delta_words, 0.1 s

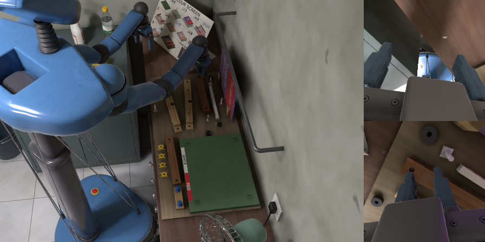R 105 1463 1525, 9 99 11, 76 0 -64, 28. L -210 1431 1725, 0 100 0, 77 0 -64, 94. Base. Camera 1547, 0 77 63, 100 0 0

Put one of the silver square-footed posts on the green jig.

R right 36 up 1 near 12 tipaway 1 tipright 1 L right 0 B500500500
